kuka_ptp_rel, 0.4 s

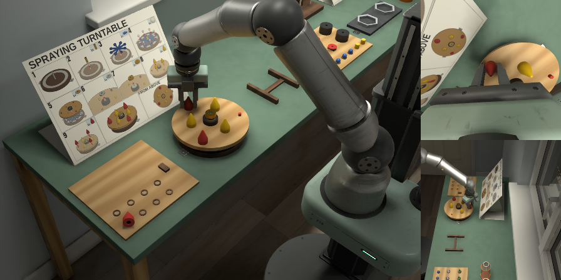R joints 56 34 -35 101 24 53 35, 112 -514 63, 0 -1 -100, -70 71 0, 26. Torso joints 357. Camera 882 282 978, -53 -49 -69, -68 73 1

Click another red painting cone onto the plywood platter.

PTP_REL {A1 0.24, A2 0.62, A3 0.33, A4 0.10, A5 0.43, A6 -0.66, A7 -0.27}
GRIP(0.2)
